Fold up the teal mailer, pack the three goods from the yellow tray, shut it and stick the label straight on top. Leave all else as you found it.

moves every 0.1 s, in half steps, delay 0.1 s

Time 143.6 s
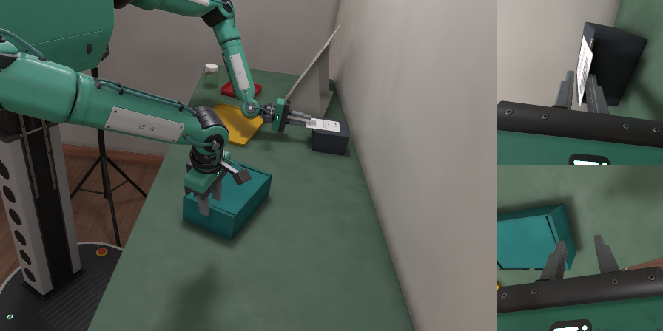C533 R493647429509598519455521413039e410557380 L573662582599505488495600500007e478585630

L494488500
L485454498501500504500
L475420492501500506500
L453426462501504504500
L435452430500508502500
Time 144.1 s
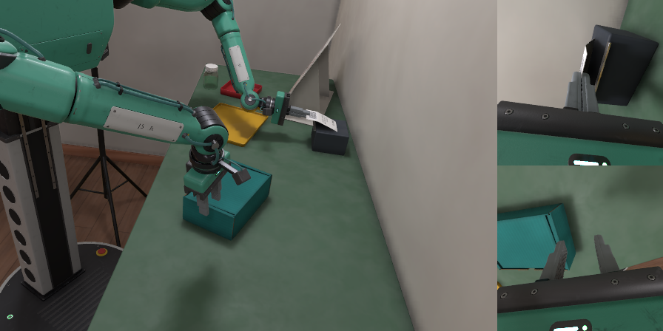C533 R493647429510598519455521413039e410557380 L570653581599508489492600501000e476578635

L426480409500510500500
L426494403500510500500
L426498401500510500500e519528477
L424496403500510498500
L422494402500512498500
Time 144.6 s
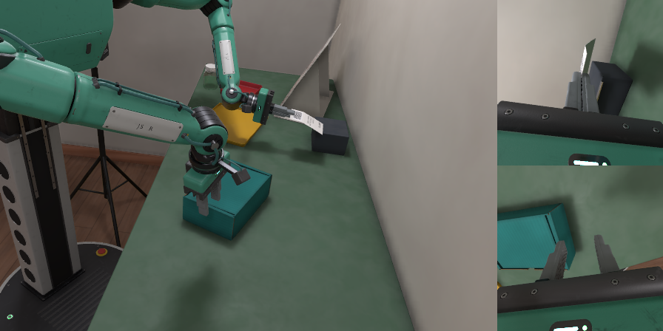C533 R493647428510598519455521413039e410557380 L552647558598510481490600502000e477579634

L422496402500512500500
L424496403500510498500
L424496403500510498500
L424496403500510500500e520554450
L427496405500510500500e521554443
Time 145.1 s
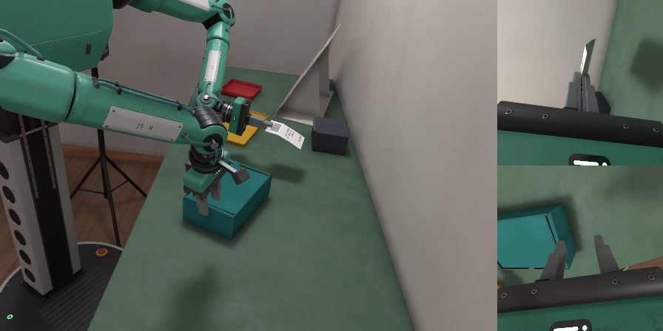C533 R493646429510598519455521413039e410557380 L531647531595509471491600503000e481591625

L426496403500510500500e518560440
L424496403500510500500e513564435
L422496404500510498500e511564427
L423496406500510498500e508562424
L425498405500510500500e503562421
